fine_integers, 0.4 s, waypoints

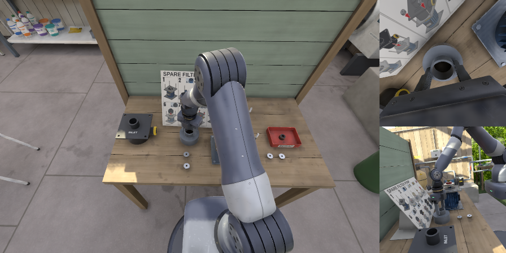R 518 178 66, -1 0 -100, -46 -89 0, 55. Base. Camera 15 157 799, 59 2 -81, 4 -100 0
51843,17820,6581,-30506,7372,102,5466,0,0,0

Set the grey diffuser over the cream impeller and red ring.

51867,17828,7070,-30525,7372,99,4458,-4,-4,-2
